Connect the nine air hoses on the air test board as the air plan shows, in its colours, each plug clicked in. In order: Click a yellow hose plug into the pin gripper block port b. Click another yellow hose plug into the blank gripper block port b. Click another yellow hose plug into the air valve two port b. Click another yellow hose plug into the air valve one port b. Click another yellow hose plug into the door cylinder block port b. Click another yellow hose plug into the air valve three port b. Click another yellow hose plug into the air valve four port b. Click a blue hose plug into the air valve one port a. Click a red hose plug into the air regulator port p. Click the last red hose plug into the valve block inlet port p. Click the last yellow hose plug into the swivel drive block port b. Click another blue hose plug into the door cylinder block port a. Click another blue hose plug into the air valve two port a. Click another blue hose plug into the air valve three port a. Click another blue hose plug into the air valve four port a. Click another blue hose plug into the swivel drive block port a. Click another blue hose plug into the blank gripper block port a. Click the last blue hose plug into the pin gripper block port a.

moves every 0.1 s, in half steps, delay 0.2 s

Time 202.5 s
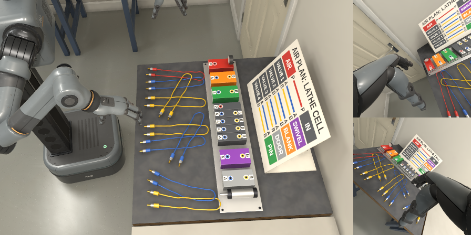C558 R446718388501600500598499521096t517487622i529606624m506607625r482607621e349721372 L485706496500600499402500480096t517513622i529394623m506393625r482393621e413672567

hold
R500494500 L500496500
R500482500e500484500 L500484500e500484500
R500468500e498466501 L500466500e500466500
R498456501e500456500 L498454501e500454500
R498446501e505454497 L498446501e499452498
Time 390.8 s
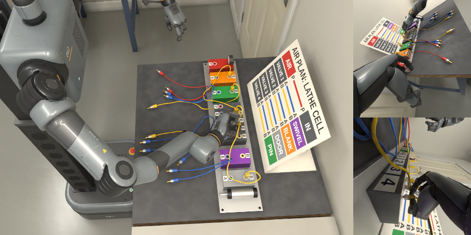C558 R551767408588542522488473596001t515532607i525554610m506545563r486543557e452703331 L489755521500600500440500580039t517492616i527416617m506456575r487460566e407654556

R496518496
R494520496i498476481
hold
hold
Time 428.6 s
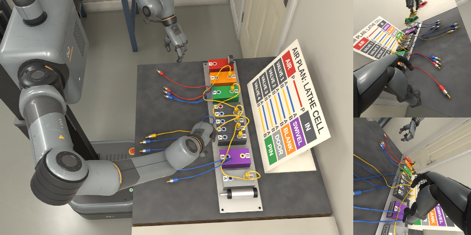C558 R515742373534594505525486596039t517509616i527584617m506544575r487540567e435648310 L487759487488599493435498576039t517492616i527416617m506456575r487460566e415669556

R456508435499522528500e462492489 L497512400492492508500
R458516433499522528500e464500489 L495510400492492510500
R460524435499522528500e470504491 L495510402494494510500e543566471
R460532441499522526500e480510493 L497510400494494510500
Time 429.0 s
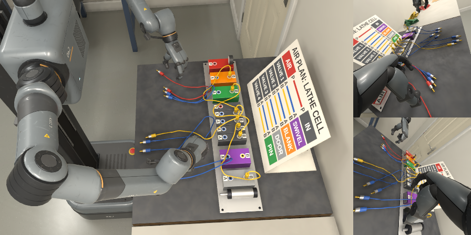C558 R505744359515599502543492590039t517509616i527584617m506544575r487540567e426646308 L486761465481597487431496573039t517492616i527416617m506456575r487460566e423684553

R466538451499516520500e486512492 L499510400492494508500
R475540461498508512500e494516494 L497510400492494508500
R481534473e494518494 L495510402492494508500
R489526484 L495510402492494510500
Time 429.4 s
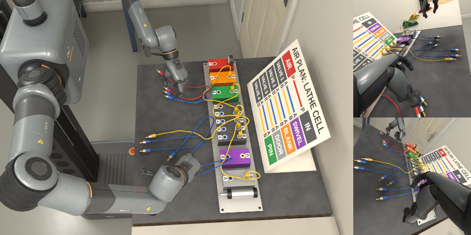C558 R497752348501600500554500584039t517509616i527584617m506544575r487540567e422648306 L485764443474595481429494570039t517492616i527416617m506456575r487460566e432699543

R494514492 L495510402492492510500
L497512402494492508500
L497516402494494508500
R500500502 L495518402492494508500
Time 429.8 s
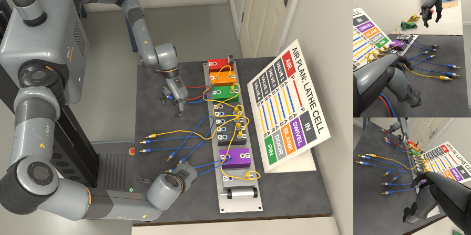C558 R495755346500600500554500584039t517509616i527584617m506544575r487540567e422650306 L484766421468592475426492566039t517492616i527416617m506456575r487460566e440712529

L495524404494494508500
L497530408496496504500
L497532422
L496532440498500500500
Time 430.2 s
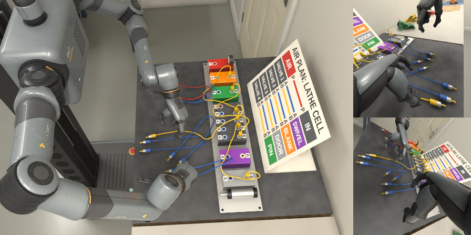C558 R495755346500600500554500584039t517509616i527584617m506544575r487540567e422650306 L483771400463588471424489564039t517492616i527416617m506456575r487460566e444721512

L499530462e505510464
L499526478
L500514490
R500500500
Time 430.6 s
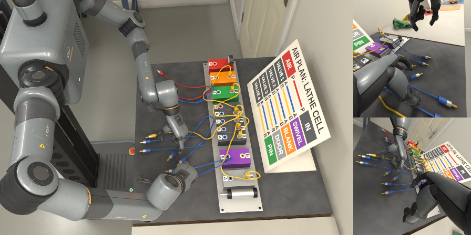C558 R495755346500600500554500584039t517509616i527584617m506544575r487540567e422650306 L483778390463588471424490564039t517492616i527416617m506456575r487460566e445724503

hold
hold
hold
L500504502
L500508502
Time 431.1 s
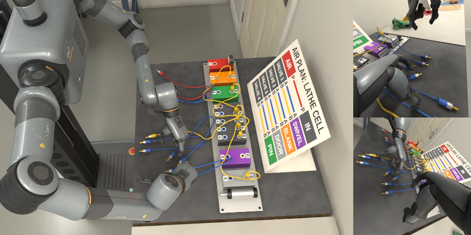C558 R495756346500600500554500584039t517509616i527584617m506544575r487540567e422650306 L482778390463588470424490564039t517492616i527416617m506456575r487460566e445724502

L500512502
L500510500
L500510500
L500510500500498500500
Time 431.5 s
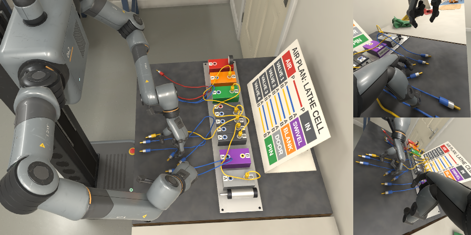C558 R495756346500600500554500584039t517509616i527584617m506544575r487540567e422650306 L482780390463588470424490564039t517492616i527416617m506456575r487460566e444725502

L500510502
L500510502
L500512500
L500510500
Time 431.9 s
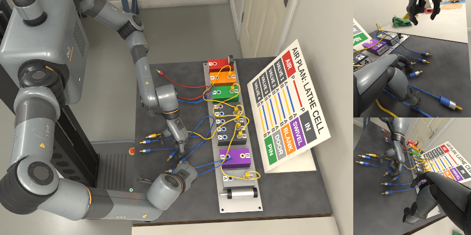C558 R495756346500600500554500584039t517509616i527584617m506544575r487540567e422650306 L483783390464588470423490563039t517492616i527416617m506456575r487460566e444725502

L500510500
L500510502
L500498502
hold
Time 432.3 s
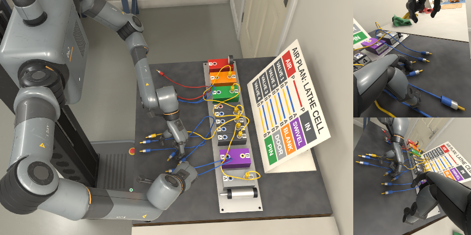C558 R495755346500600500554500584039t517509616i527584617m506544575r487540567e422650306 L483784390464588469423491564039t517492616i527417617m506456575r487460566e443726501

hold
hold
hold
hold
L500502498t500496495i500504495
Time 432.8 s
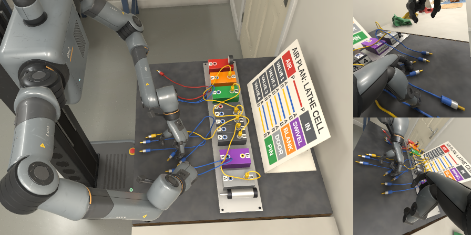C558 R495756346500600500554500584039t517509616i527584617m506544575r487540567e422650306 L483784390464588470423490563039t517492616i527416617m506456575r487460566e443726501

L502504496t500495493i500505493
L502506494t500495493i500505493
L502506494t500495496i500504496
L500504496t500495498i499505498
L500504496t500495499
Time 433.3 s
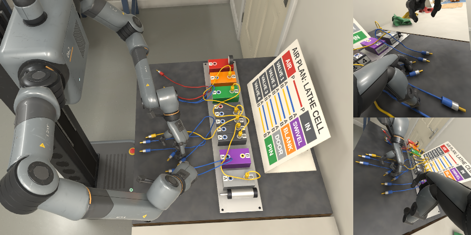C558 R495756346500600500554500584039t517509616i527584617m506544575r487540567e422650306 L483785389463588470423490563031t517486609i527422610m506456575r487460566e444726500

Lt500495500i499505500
L502502498t500496500i499505500
Lt500497500
L502502498t500498500i499505500
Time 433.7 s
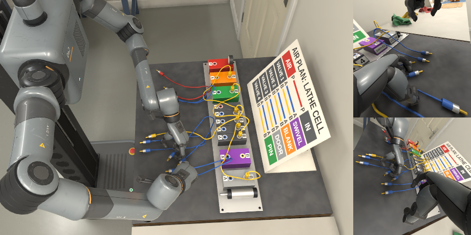C558 R495755346500600500554500584039t517509616i527584617m506544575r487540567e422650306 L483785388464588470423490563023t517481608i526427609m506456575r487460566e444726499

Lt500498500i499505500
L500500498t500497500
L500500496t500496500i500505500
L502502496500500500500t500496500i500505500
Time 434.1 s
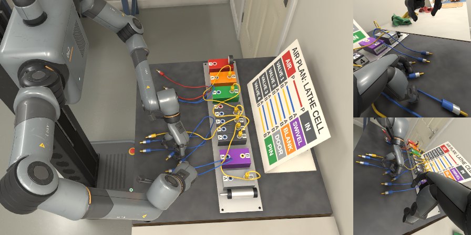C558 R495755346500600500554500584039t517509616i527584617m506544575r487540567e422650306 L483785388464588470423490563017t517478608i526433609m506456575r487460566e444726499

Lt500496500i500505500
L500500498t500496499i500505500
Lt500496499i500505500
L500502498t500496499i500505500
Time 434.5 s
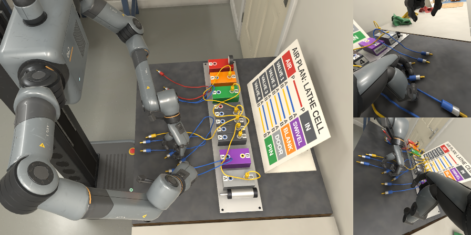C558 R495755346500600500554500584039t517509616i527584617m506544575r487540567e422650306 L484785387464588470423490563011t518475608i525439609m506456575r487460566e444726498

Lt500496500i500505500
Lt500496500i500505500
Li499505500
Lt500496498i500505497
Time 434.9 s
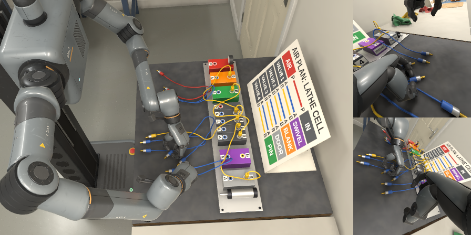C558 R495755346500600500554500584039t517509616i527584617m506544575r487540567e422650306 L484785387464588470423490563004t518470608i525445609m506456575r487460566e444726498

Lt501486494i499513491m500500497r500500498
Lt503477488i499520484r500500497
Lt503475487i498521483m500500497
Lt504475487m500500497r500500497
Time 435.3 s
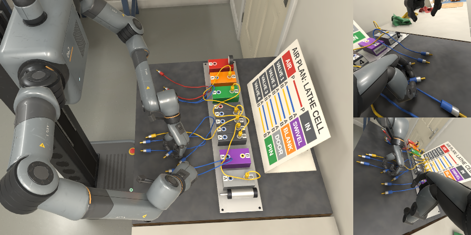C558 R495756346500600500554500584039t517509616i527584617m506544575r487540567e422650306 L484785387464588470423490563002t517470608i525446609m506456573r487459566e444726498

Li498522483m500500497r500500497
Lm500500497
Lt504475486i498523482m500500497r500500497
L502498502
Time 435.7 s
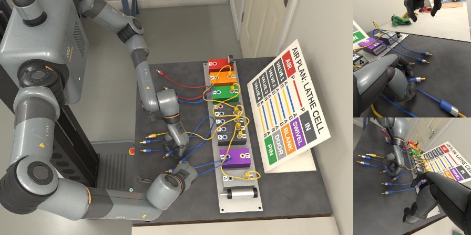C558 R495755346500600500554500584039t517509616i527584617m506544575r487540567e422650306 L483785387464588470423490563002t517469608i525446610m506456570r487459562e444726498

L502482502502500498500t504474485m500500497r500499497
L504462502502502492500m500500497
L508448506503504484500t504478489i498520485m500500497r500499498
L512444510507506476500t504483492i499516489m500500497r500499498
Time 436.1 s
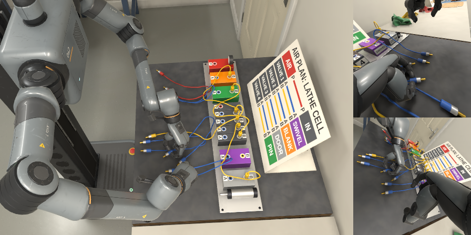C558 R495756346500600500554500584039t517509616i527584617m506544575r487540567e422650306 L484783387465589471423490563001t516469608i524446611m506456566r487459559e444725499

L518442513511506470500t504486494i499514491r500499498
L523444519511506468500t504486493i499514490m500499499
L525448523511508466500t503485492i499515489
L529454525511508466500t504482491i499517487
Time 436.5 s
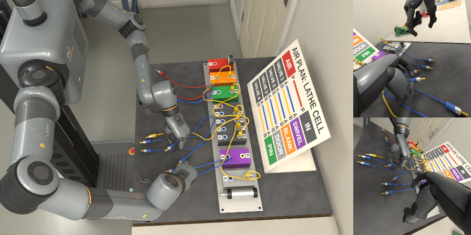C558 R495755346500600500554500584039t517509616i527584617m506544575r487540567e422650306 L488771390482596477425501566001t516468609i524446611m506456563r486458556e446723503

L531458529511508468500t504481490i499518486e517476523
L531462531511508468500t504484492i499516488
L531466531511508468500t503487494i499514491
L531472531511506468500
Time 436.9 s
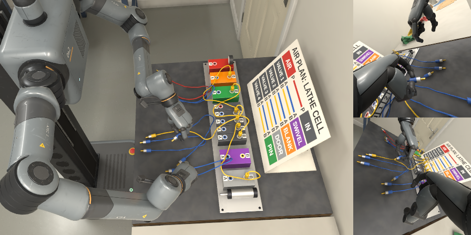C558 R495756346500600500554500584039t517509616i527584617m506544575r487540567e422650306 L495761396506599486431514571001t516468608i524446611m506455563r486457556e449718508

L533474531511506466500
L531476531511508466500t503486493i499514490
L531478531511508468500t503486494
L531480531511508468500
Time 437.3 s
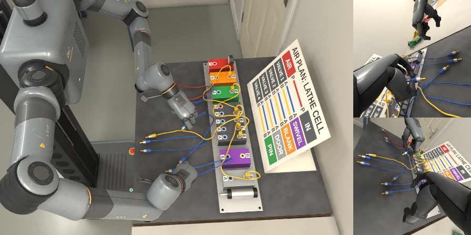C558 R495756346500600500554500584039t517509616i527584617m506544575r487540567e422650306 L503754403530595493440525576002t516468609i524446611m506455563r486457556e449716513

L531480531511508466500
L531482531511506466500e495488524
L533484531511506468500e495490522
L535486531511508468500e489496520
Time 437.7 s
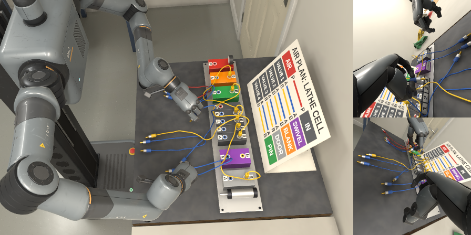C558 R495756346500600500554500584039t517509616i527584617m506544575r487540567e422650306 L511749410553585498452532582002t516468609i524446611m506455563r486457556e448713518

L535490531511508466500e485500519
L533490529509506466500t503486493e484502515
L533494527509506468500e482508513
L537498525511508468500e482512507
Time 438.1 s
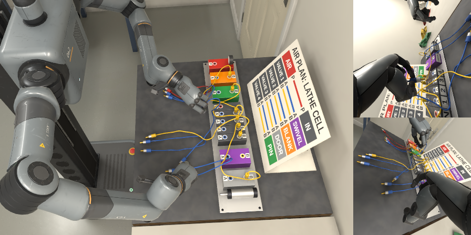C558 R495756346500600500554500584039t517509616i527584617m506544575r487540567e422650306 L519746417572569501465536587002t516468609i524446611m506455563r486457556e445713522

L539502521511508466500e482518501
L539512519511508468500e482522493
L543528519507506476500e483524485
L543540517505504484500t503485493i499515489e489522480
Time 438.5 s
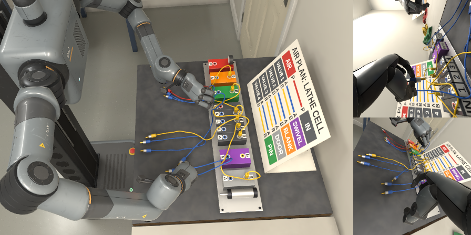C558 R495756346500600500554500584039t517509616i527584617m506544575r487540567e422650306 L528745422587549501479536591002t516468609i524446611m506455563r486457556e442716522

L530550511t503486493i499514490e495518480
L518550507t503487494e501510484
L508536504
L500520500t503486493
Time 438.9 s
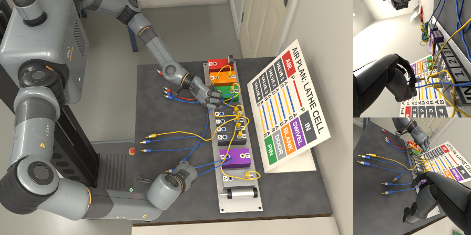C558 R495756346500600500554500584039t517509616i527584617m506544575r487540567e422650306 L536754425592540500484535593002t515468609i524446611m506455563r486457556e440720518

L498510500t503486494
hold
hold
L500508500
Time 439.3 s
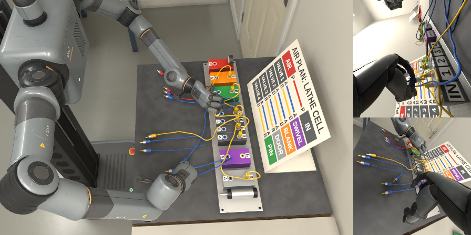C558 R495755346500600500554500584039t517509616i527584617m506544575r487540567e422650306 L536758425592540500485535593002t515468609i524446611m506455563r486457556e441720517

L498516500
L498522500
L500524502
L500522500
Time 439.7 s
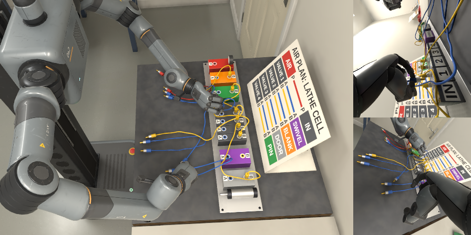C558 R495756346500600500554500584039t517509616i527584617m506544575r487540567e422650306 L536760425592540500485535593002t515468609i524446611m506455563r486457556e441720517

L500518500
L500514500
L500510500
L498508500t504484492i499516488
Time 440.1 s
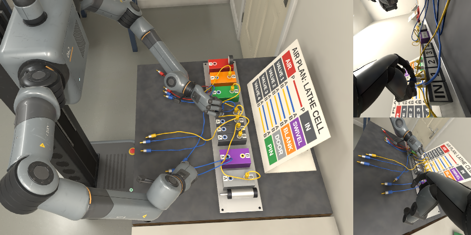C558 R495756346500600500554500584039t517509616i527584617m506544575r487540567e422650306 L536765425592540500485535592002t516468609i524446611m506455563r486457556e442720516

Lt504482491i499518487
Lt504480489i498520484
Lt505478488i498521483
Lt506476486i498523480
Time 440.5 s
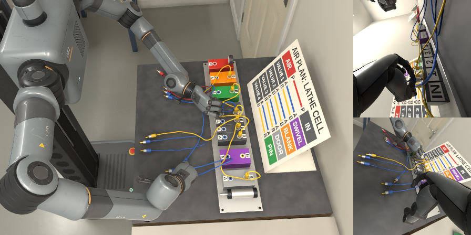C558 R495755346500600500554500584039t517509616i527584617m506544575r487540567e422650306 L536765425592540500485535592001t515468608i524446611m506455563r486457556e442720515

Lt506475485i498524479
L500508502
L502514504496500500500
L502520506492500500500
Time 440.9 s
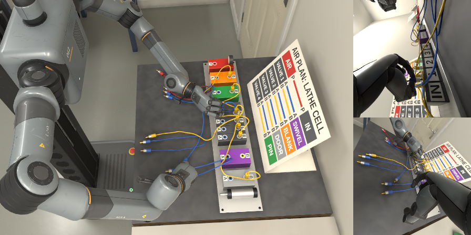C558 R495755346500600500554500584039t517509616i527584617m506544575r487540567e422650306 L536765425592540500485535592001t515468608i524446611m506455563r486457556e442720515

L500528508490500502500
L500532510492500502500
L498538512t509478488
L499542516
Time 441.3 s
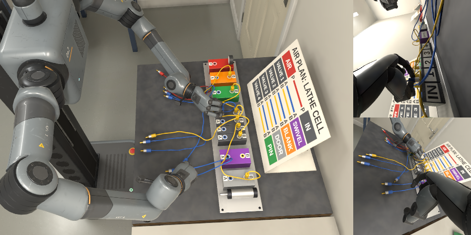C558 R495755346500600500554500584039t517509616i527584617m506544575r487540567e422650306 L536767425592539497485541590000t512465607i524446611m506455563r486457556e445719514

L499546516
L501540516
R506500504 L499540520t510478487i498526478
L499534516
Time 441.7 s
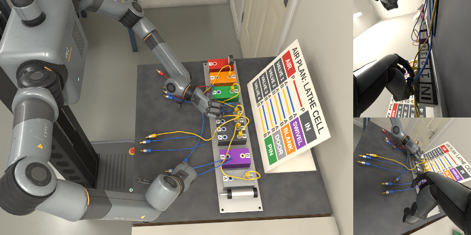C558 R494755345501600500554500584039t517509616i527584617m506544575r487540567e422650306 L536769425593538496486543589000t510463607i525445612m506455563r486457556e445719513

L500522510
L500512504
L500506502
R500500500 L500502498
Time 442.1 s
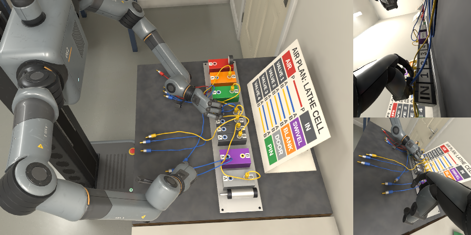C558 R495755346500600500554500584039t517509616i527584617m506544575r487540567e422650306 L536770425592539497485542589000t509462606i525444612m506455563r486457556e445719514

hold
hold
hold
L500502500t510481489i498524481m500500501r500500501
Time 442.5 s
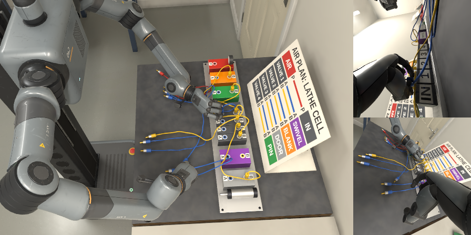C558 R495755346500600500554500584039t517509616i527584617m506544575r487540567e422650306 L536770425592540497485541590000t509463607i525445612m506455563r486457556e444720514

R500500500 Lt506496500i500508495m500501505r500501504
Lt506517508i502483504m500502510r500501505
Lt505524508i503471505m500500508r500503508
L502504502t502529507i503467505m500500506r500502507
Lt506526502m500500504r500501505
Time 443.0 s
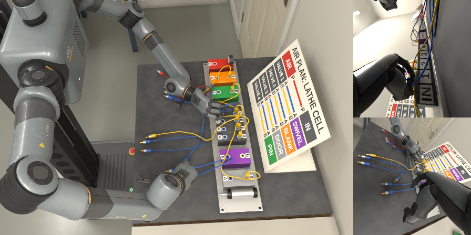C558 R495755346500600500554500584039t517509616i527584617m506544575r487540567e422650306 L536770425592540498485541590005t513470611i525439613m506457570r487459560e444720514

R502500502 L500506506t508521500i501494500
Lt510516499i500502500
L496510508t510512499
Lr500500501
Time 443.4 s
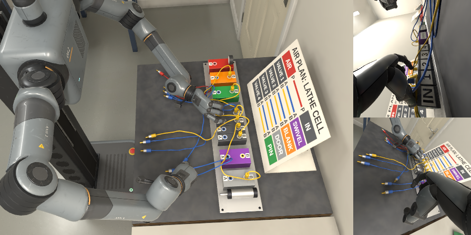C558 R495755346500600500554500584039t517509616i527584617m506544575r487540567e422650306 L537768424592539497485541590041t514492615i527413617m506456575r487460566e445719513

L494510508t509509499
L492506508t509508499
L490498506498498502500t509507499
L488482502498500506500
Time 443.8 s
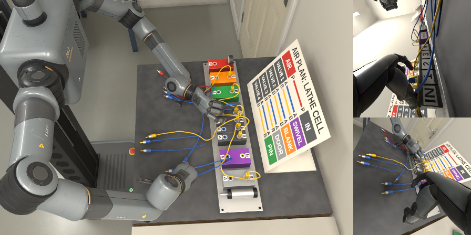C558 R495755346500600500554500584039t517509616i527584617m506544575r487540567e422650306 L536768424592539497485540590042t516495615i527415617m506456575r487460567e444719514

L484468501500502514500t506505500
L478454499501504520500t501500500
L472446497501506522500t495493501e487488530
L464444495503506526500t493492501e523448543
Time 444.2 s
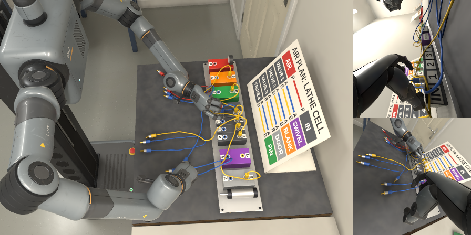C558 R495755346500600500554500584039t517509616i527584617m506544575r487540567e422650306 L533763425588547497483538591048t524500615i527415617m506456575r487460567e439721518

L456448495505506530500e550416548
R500502500 L450460498505506532500t497497500e551406542
L448468500505506532500
L450474500505506528500
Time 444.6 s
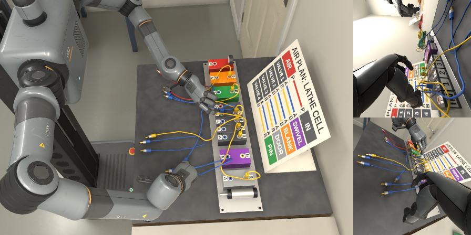C558 R495755346500600500554500584039t517509616i527584617m506544575r487540567e422650306 L524752424577564494481532593040t518492616i527416617m506456575r487460567e447706528

L458480499503504524500
L472488499503502516500
hold
hold
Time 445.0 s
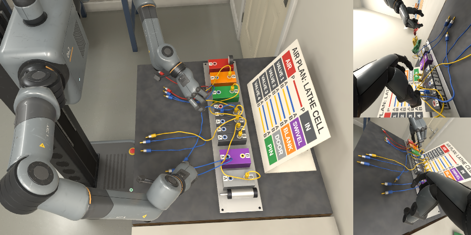C558 R495755346500600500554500584039t517509616i527584617m506544575r487540567e422650306 L514748424563577493479525594039t517492616i527416617m506456575r487460567e452693532

L500500500
Lt500499499i500501499
L496502506502504504500t500494492i499507492
L492506514504508508500t500488492i499512492
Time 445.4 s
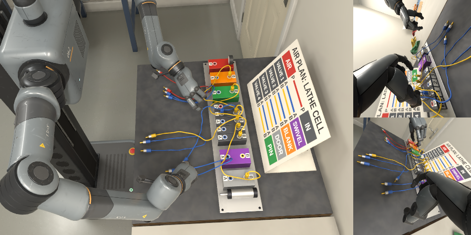C558 R495756346500600500554500584039t517509616i527584617m506544575r487540567e422650306 L513748423562578494479524595039t517492616i527416617m506456575r487460567e452692532

L487508524506512512500t500488494i499512494
L481512535511516518500t500489498i499510499
L477514543513518522500t500496500i499505500
L474516545513520524500t500499500i500503500
